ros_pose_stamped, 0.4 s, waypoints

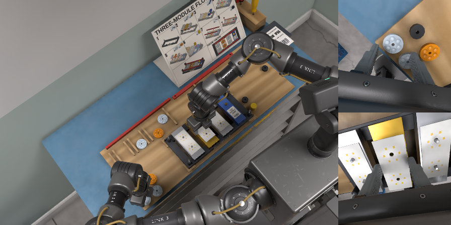R 437 111 84, 0 0 -100, 7 -100 0, 49. L 345 454 64, 0 0 -100, 66 -75 -1, 58. Base. Camera -57 468 1499, 40 -18 -90, -57 -82 -9
right_pose: {position: {x: 0.4373, y: 0.1107, z: 0.0835}, orientation: {x: -0.999, y: -0.034, z: 0.001, w: 0.002}}
right_gripper: {position: 0.0489}
left_pose: {position: {x: 0.3453, y: 0.4541, z: 0.0644}, orientation: {x: -0.936, y: -0.353, z: 0.001, w: 0.002}}
left_gripper: {position: 0.0579}
base: {forward: 0.0000, left: 0.0000, turn_left: 0.000}

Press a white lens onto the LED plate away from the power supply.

right_pose: {position: {x: 0.4381, y: 0.1101, z: 0.0828}, orientation: {x: -0.999, y: -0.033, z: 0.000, w: 0.003}}
right_gripper: {position: 0.0391}
left_pose: {position: {x: 0.3437, y: 0.4585, z: 0.0531}, orientation: {x: -0.935, y: -0.354, z: 0.002, w: 0.004}}
